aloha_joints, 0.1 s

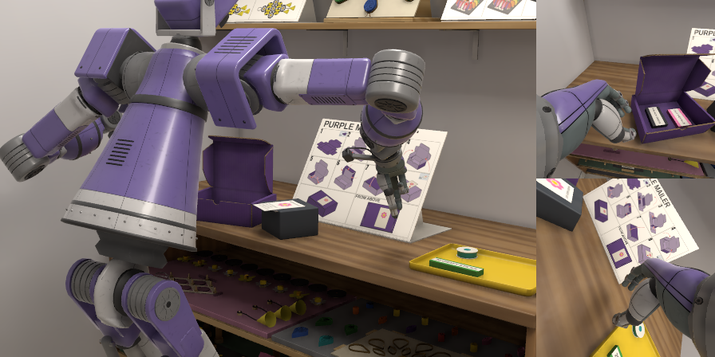R joints 51 97 -57 131 41 -36 32, 390 -348 115, 11 -22 -97, 91 42 1, 58, tips 15 11 124, 24 83 125, 7 84 125, -10 40 66. L joints -14 42 40 127 73 -60 26, 356 341 133, 15 -56 -82, -96 -27 0, 31, tips 15 -24 125, 24 -70 126, 6 -70 125, -10 -40 66. Torso joints 466. Base. Camera -1154 -1120 524, 79 58 -19, 59 -81 0
[-0.250, 0.725, 0.691, 2.210, 1.282, -1.045, 0.450, 0.33, 0.015, -0.024, 0.125, 0.024, -0.070, 0.126, 0.006, -0.070, 0.125, -0.010, -0.040, 0.066, 0.893, 1.685, -0.989, 2.282, 0.722, -0.628, 0.567, 0.60, 0.015, 0.011, 0.124, 0.024, 0.083, 0.125, 0.007, 0.084, 0.125, -0.010, 0.040, 0.066, 0.466, 0.000, 0.000, 0.000]

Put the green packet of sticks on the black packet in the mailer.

[-0.251, 0.726, 0.691, 2.210, 1.281, -1.046, 0.451, 0.33, 0.015, -0.024, 0.124, 0.024, -0.071, 0.126, 0.006, -0.070, 0.125, -0.010, -0.040, 0.066, 0.907, 1.771, -1.053, 2.235, 0.671, -0.593, 0.728, 0.61, 0.015, 0.010, 0.125, 0.024, 0.083, 0.125, 0.007, 0.084, 0.125, -0.010, 0.040, 0.067, 0.466, 0.000, 0.000, 0.000]
